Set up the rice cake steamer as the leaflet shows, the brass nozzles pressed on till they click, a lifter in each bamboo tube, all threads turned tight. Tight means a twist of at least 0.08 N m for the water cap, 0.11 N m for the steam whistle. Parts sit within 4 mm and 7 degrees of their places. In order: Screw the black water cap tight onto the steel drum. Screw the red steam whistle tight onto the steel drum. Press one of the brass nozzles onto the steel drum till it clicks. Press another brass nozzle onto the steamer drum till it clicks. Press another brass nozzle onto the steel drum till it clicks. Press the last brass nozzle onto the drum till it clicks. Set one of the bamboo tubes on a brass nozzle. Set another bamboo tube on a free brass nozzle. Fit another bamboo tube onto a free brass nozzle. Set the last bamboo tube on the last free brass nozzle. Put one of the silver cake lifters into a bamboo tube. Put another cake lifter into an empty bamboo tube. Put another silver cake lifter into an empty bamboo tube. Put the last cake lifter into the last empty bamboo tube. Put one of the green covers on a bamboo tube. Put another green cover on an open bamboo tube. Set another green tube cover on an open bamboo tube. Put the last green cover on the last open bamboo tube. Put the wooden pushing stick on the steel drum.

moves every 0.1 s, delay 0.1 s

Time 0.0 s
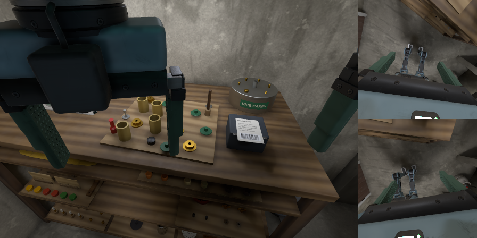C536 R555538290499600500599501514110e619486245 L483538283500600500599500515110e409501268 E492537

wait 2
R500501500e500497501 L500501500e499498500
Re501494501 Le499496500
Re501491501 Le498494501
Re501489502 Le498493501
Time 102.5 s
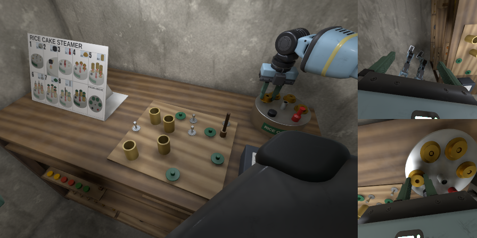C544 R586608387500600499597500475031e616547316 L426564261500600500561500579110e379515200 E464545

R500512500
R500515500
R500517500
R500518500
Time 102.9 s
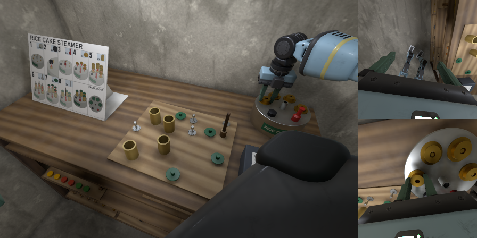C544 R586610387500600500597500475031e616547317 L426564261500600500561500579110e379515200 E464545

R500520500
R500520500
R500516500
R500511500
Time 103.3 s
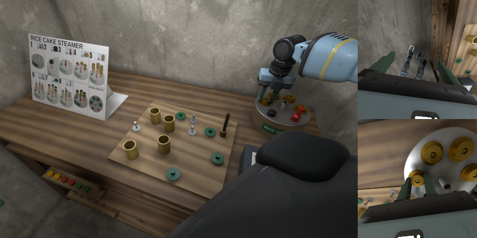C544 R586612388500600500597500475031e616548318 L426564261500600500561500579110e379515201 E464545

R500506500
R500501500
R500498500
R500497500
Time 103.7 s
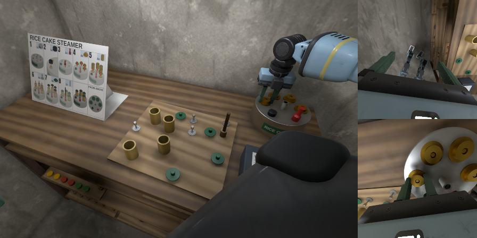C544 R586611387500600499597500475031e616547317 L426564261500600500561500579110e379515200 E464545

hold
hold
R500497500500500500512
hold
hold
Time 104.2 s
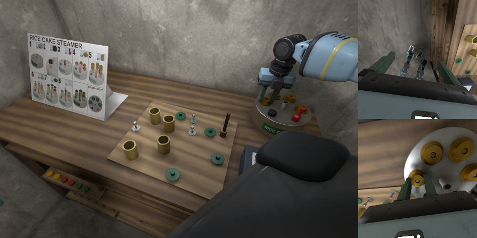C544 R586611387500600500597500475042e616547316 L426564261500600500561500579110e378515200 E464545

hold
R499497500
R499489500
R495481499
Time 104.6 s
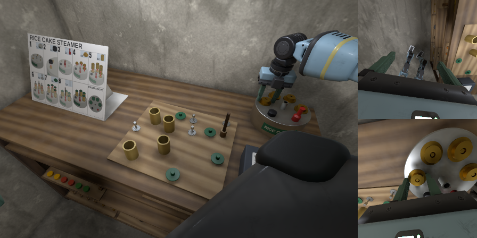C544 R586610387500600499597500475043e616547316 L426564261500600500561500579110e378515200 E464545

R488478497
R476481495500500500515
R462487492
R452493490
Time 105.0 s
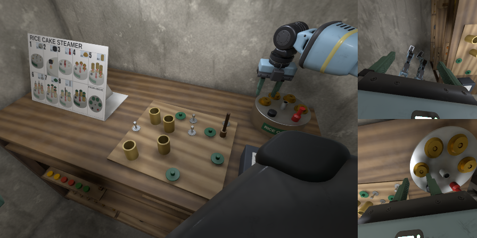C544 R578601385500600500597500475058e614547318 L426564261500600500561500579110e378515200 E464545

R448499490
R446504489
R445506489
R446507489
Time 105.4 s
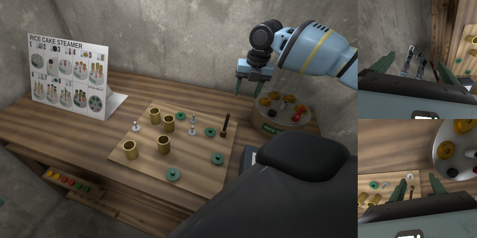C544 R559601381500600499597500475058e609551323 L426564261500600500561500579110e379515200 E464545

R446509490e471510518
R446510490
R446511489
R447512489
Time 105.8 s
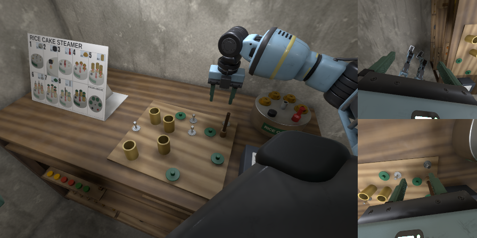C544 R532605376500600500597499475058e592557332 L426564261500600500561500579110e379515200 E464545

R447512489
R446512490
R446512490500499500500
R450511490e459507508
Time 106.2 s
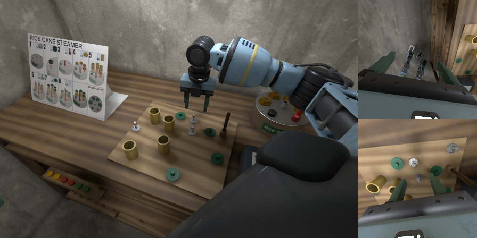C544 R512609372501600499597499475058e579562336 L426564261500600500561500579110e378515200 E464545

R456509491
R465507493
R476504495
R487502498
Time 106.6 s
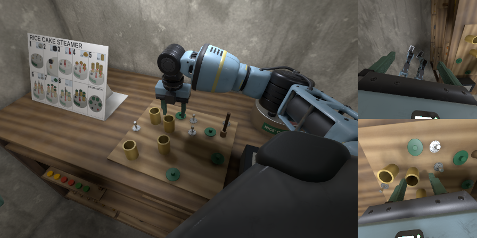C544 R491614367501600499597499476058e561565338 L427564261500600500561500579110e379515200 E464545

R495501499
hold
hold
hold
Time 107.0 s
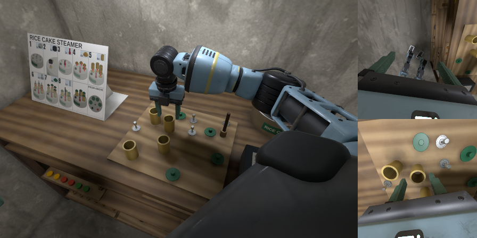C544 R489614367501600499597499476058e560565338 L427564261500600500561500579110e379515200 E464545

R500505500
R500511500
R500515499
R500515500
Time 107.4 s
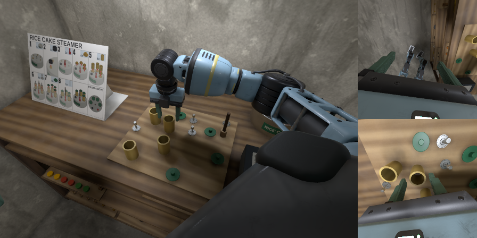C544 R489617367501600499597499476058e560566338 L427564261500600500561500579110e379515200 E464545

R500512500500501500500
R500508500
R500504500
hold
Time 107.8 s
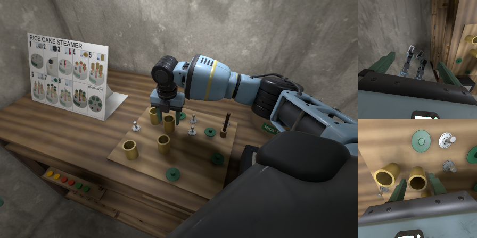C544 R489621367501600499597499475058e560568338 L427564261500600500561500579110e379515200 E464545

hold
R500500500500500500481
hold
hold
hold
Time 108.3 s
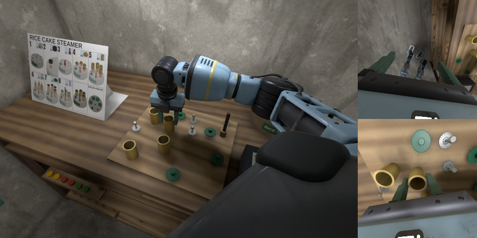C544 R489622367501600499597499475042e560568337 L426564261500600500561500579110e379515200 E464545

R500496500
R501489500500500500496
R506480501
R515474503
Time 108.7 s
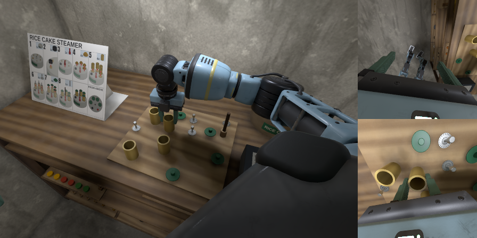C544 R489620367501600499597499475042e560568338 L427564261500600500561500579110e379515200 E464545

R527470505
R538471507e532483500
R544474508e537482497
R547477509
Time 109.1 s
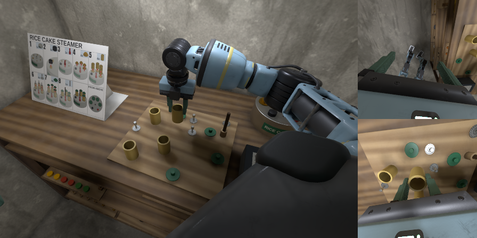C544 R502606370501600500597499475042e574560338 L426564261500600500561500579110e379515200 E464545

R548480509
R549483509
R549484510
R550485510
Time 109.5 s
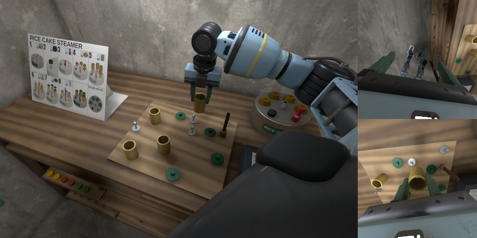C544 R520599373500600499597500475042e586557335 L426564261500600500561500579110e378515200 E464545

R551487510
R551489510
R551490510
R551491510
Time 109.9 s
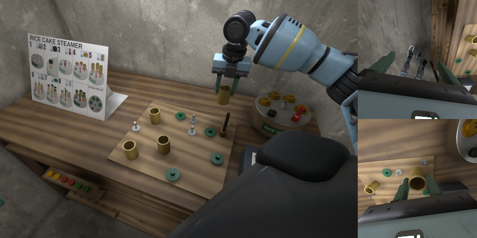C544 R542593378500600499597500475042e600552329 L426564261500600500561500579110e378515200 E464545

R551492510
R551493510
R552495510
R552497510
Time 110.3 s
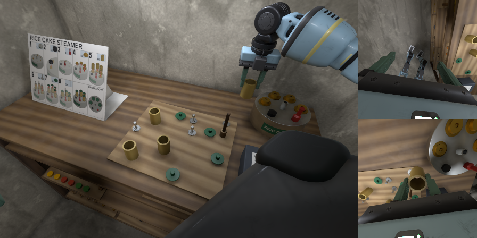C544 R565590382500600499597500475042e610548322 L426564261500600500561500579110e378515200 E464545

R552499510500500499500
R552501510
R551504510
R551507511
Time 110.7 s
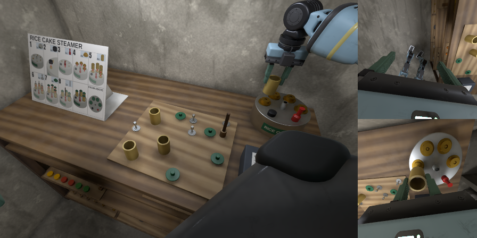C544 R587589386500600499597499475042e616545316 L426564261500600500561500579110e378515200 E464545

R547510510
R540513508
R530513506
R519510504
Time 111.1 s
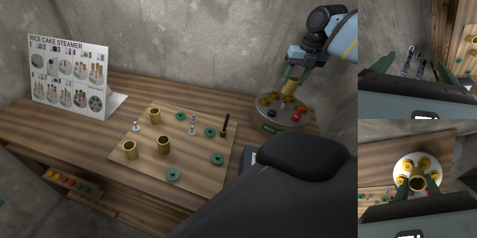C544 R607593390500600499597499475042e618544315 L426564261500600500561500579110e378515200 E464545

R510507502
hold
hold
hold
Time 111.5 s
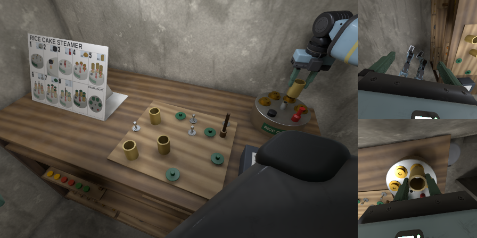C544 R613596391501600499597499475042e618545315 L426564261500600500561500579110e378515200 E464545

hold
R500504500
R500508500500500501500
R500509500
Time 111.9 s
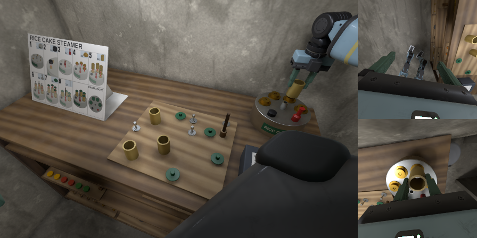C544 R613598392501600499597499475042e618545315 L426564261500600500561500579110e378515200 E464545

R500508500
R500509500
R500509500
R500506500
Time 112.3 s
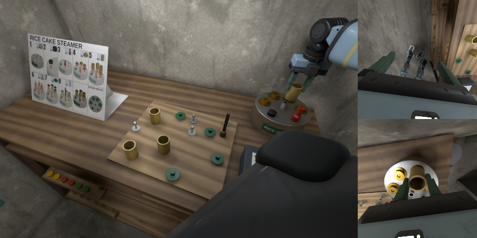C544 R613601392500600499597500475042e618545315 L426564261500600500561500579110e378515200 E464545

hold
hold
R500501500500500500510
hold
hold
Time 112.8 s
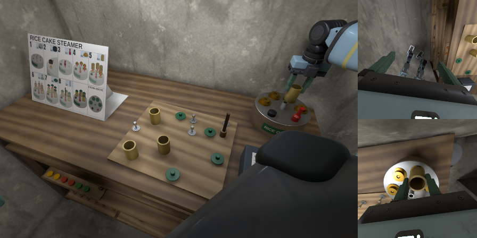C544 R613602392500600499597500475042e618545315 L426564261500600500561500579110e378515200 E464545

hold
R500495500
R500488500
R498481499
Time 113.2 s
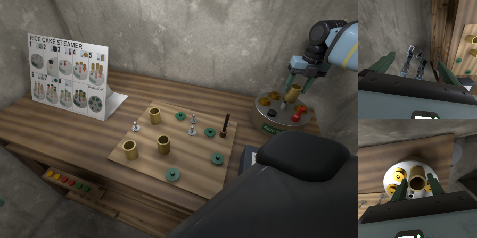C544 R613602391500600499597500475052e618545315 L426564261500600500561500579110e378515200 E464545

R493477498
R484477494
R472481489
R461486484500500500506
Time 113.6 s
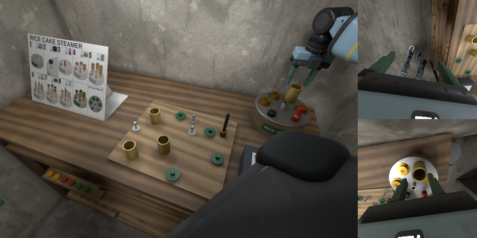C544 R610593390500600499597500475052e618544314 L426564261500600500561500579110e378515200 E464545

R454491482
R450496480
R449499480
R449502480
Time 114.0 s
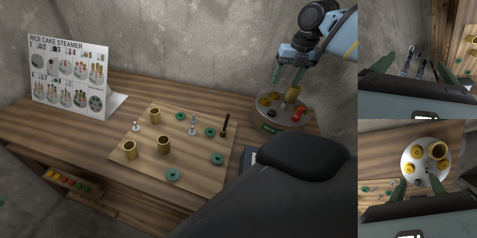C544 R588588382501600500597499475058e620542312 L426564261500600500561500579110e378515200 E464545

R449503480
R449505481
R450506481e489507514
R450507481
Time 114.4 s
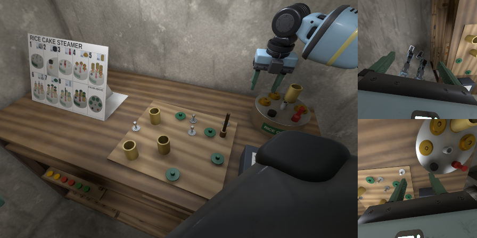C544 R569589374501600500597499475058e617545315 L426564261500600500561500579110e378515200 E464545

R450507481
R450510480500499500500
R450510481
R450510481e473512519
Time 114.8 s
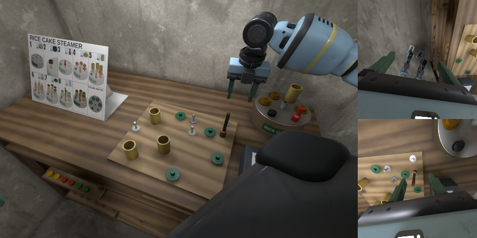C544 R544593365501600500597499476058e607550324 L426564261500600500561500579110e378515200 E464545

R451511481e470511519
R451512481e468513518
R451514481e464515517
R451515481e461514516
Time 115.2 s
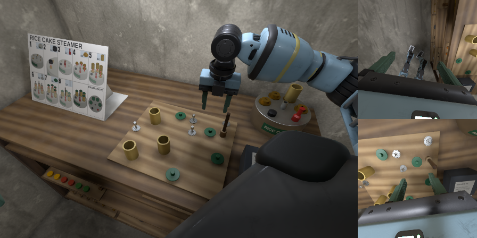C544 R526597358501600500597499476058e597554330 L426564261500600500561500579110e379515200 E464545

R452516482
R452517482
R453518482
R457519483
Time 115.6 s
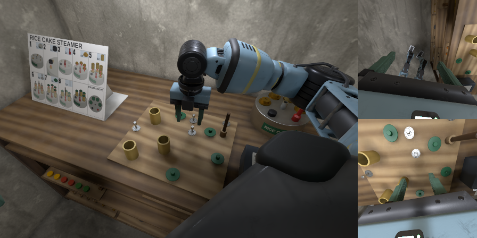C544 R504604349501600500597499476058e579561336 L426564261500600500561500579110e379515200 E464545

R463519486
R471516489
R481512493
R489507496
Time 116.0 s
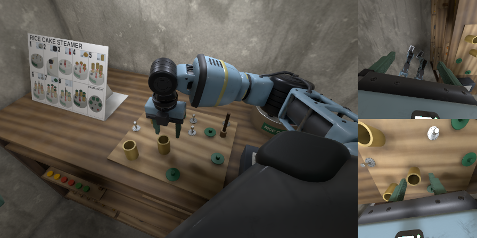C544 R488612343501600500597499476058e564567338 L426564261500600500561500579110e379515200 E464545

hold
hold
hold
hold
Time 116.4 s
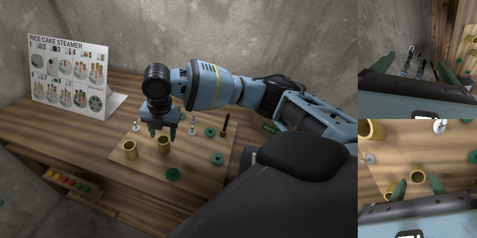C544 R486614342501600500597499476058e562568338 L426564261500600500561500579110e378515200 E464545

R500505500
R500511499499500500500
R500515499e501503499
R500514500
R500511501
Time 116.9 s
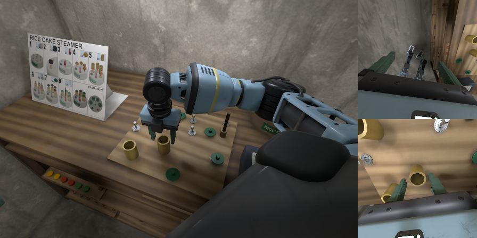C544 R486618341501600499597499476058e562569337 L426564261500600500561500579110e378515200 E464545

R500509500
hold
hold
R500500500500500500481
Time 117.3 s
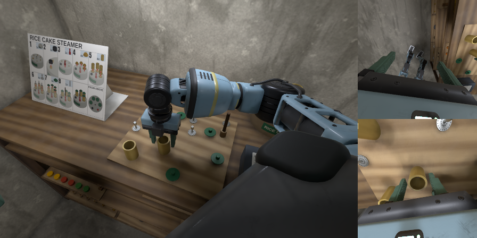C544 R486622342501600499597499476058e562571337 L426564261500600500561500579110e378515200 E464545

hold
hold
hold
R500499500
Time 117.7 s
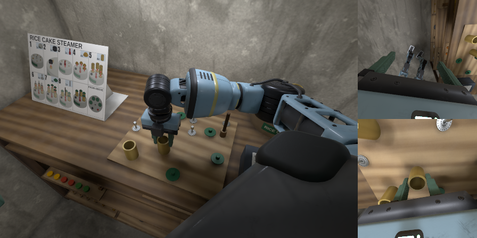C544 R485622342501600499597499476042e562571337 L426564261500600500561500579110e378515200 E464545

R501492500500500500496
R503483501
R510473503
R520467505
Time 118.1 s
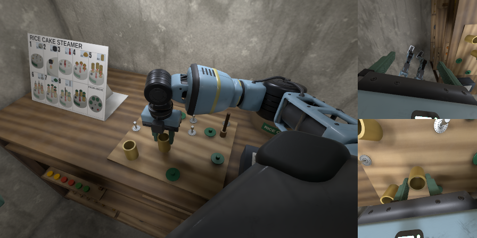C544 R487617342501600499597499476042e563569337 L426564261500600500561500579110e379515200 E464545

R531465508
R539465509
R544468511
R546472511e540478493
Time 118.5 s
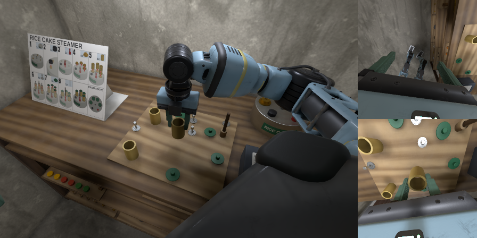C544 R501602345500600499597500476042e574562337 L426564261500600500561500579110e378515200 E464545

R547475512e542480489
R549477512
R550480512
R551482512
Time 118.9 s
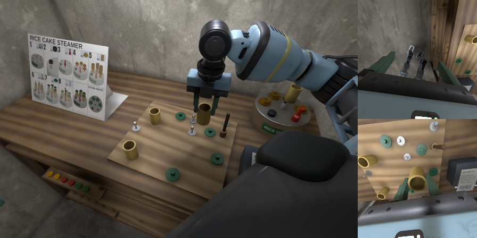C544 R521591351500600499597500476042e592554333 L426564261500600500561500579110e378515200 E464545

R551484513
R552486514
R552488514
R552490513
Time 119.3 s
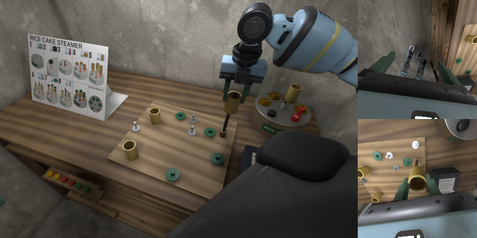C544 R547584357500600499597500476042e612546320 L426564261500600500561500579110e378515200 E464545

R553493513
R553495513
R554496514
R554498514e517491478
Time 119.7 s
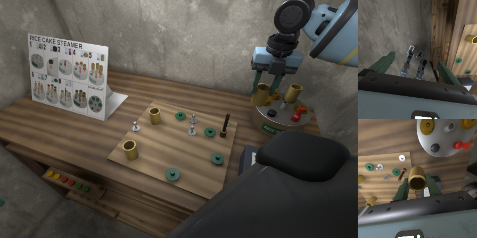C544 R570581363500600499597500476042e623540309 L426564261500600500561500579110e378515200 E464545

R553501514
R553502514
R553503514
R553506513
